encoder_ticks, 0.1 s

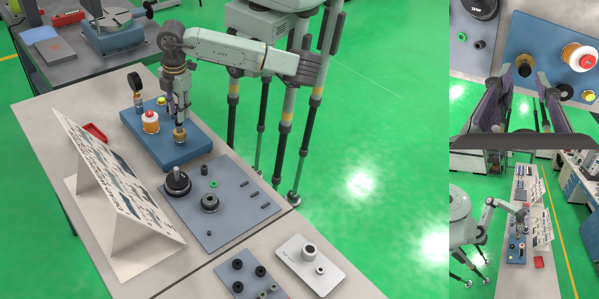R joints -72 113 63 117 57 101 122, 585 37 173, 0 1 -100, 8 -100 -1, 34. Torso joints 617. Base. Camera 1191 740 908, -55 -46 -70, -66 75 2
1223,3336,2770,3385,2696,3194,3437,34,617,0,0,2048

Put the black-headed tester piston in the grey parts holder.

1222,3320,2792,3408,2713,3174,3430,34,617,0,0,2048
